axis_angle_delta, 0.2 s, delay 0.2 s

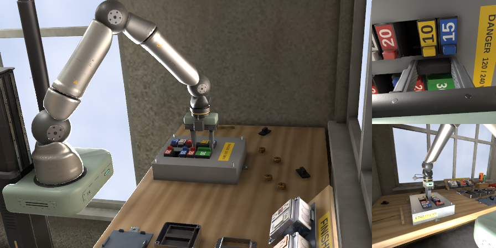R 439 287 76, 0 1 -100, 100 0 0, 50. Camera 779 -1079 703, -26 90 -36, 97 25 -7

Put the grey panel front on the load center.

position: 0.0 0.0 0.0; rotation: 0.67 -0.74 -0.03 0.1; gripper: 6.5
